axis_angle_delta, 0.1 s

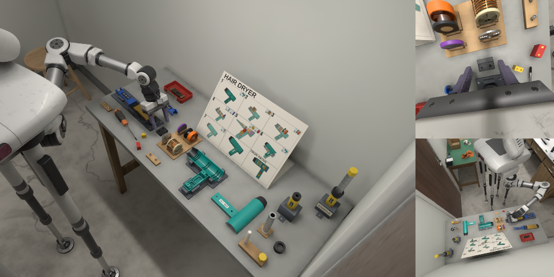R 604 -223 57, -9 -32 -94, -96 29 0, 58. Base. Camera -140 -793 1021, 60 27 -75, 48 -87 7

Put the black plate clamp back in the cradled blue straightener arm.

position: 0.0 0.0 -3.0
base: 0.0 0.0 0.0
